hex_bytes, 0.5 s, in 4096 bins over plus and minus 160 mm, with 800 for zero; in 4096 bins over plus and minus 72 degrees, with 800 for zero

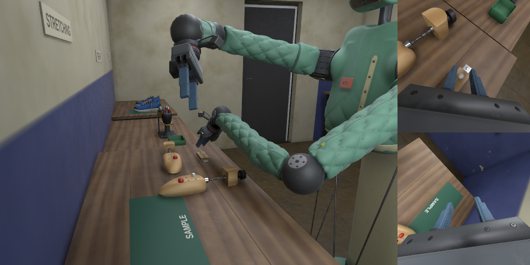R -24 91 643, 3 78 -63, -29 -59 -75, 50. L 7 402 1274, -44 77 47, 74 0 68, 29. Base. Camera 460, 0 26 97, 100 1 0

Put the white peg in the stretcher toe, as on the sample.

8008008008008008008B17407EE8E1800800800BBF800800800
